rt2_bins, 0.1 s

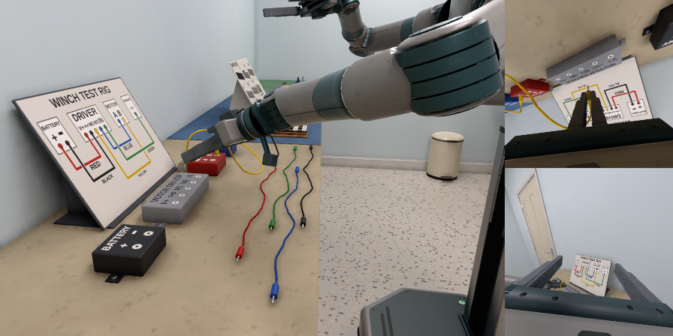R 592 -116 1267, 75 66 -7, 63 -73 -25, 128. L 726 316 924, 84 -23 -49, 31 95 9, 10. Camera 410 1128 1187, 20 -93 -32, -98 -21 0

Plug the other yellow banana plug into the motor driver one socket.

0 128 128 128 128 128 128 0 128 128 120 127 137 130 255
